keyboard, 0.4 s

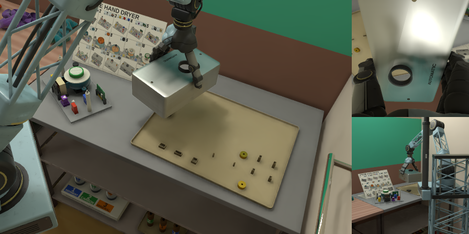R 73 743 952, 0 100 0, -72 0 70, 152, tips 0 -99 172, 30 97 174, 0 97 174, -30 97 174. Base. Camera 1823, 7 72 69, 100 -9 0

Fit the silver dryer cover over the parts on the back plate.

> a78 f1 w17 q16
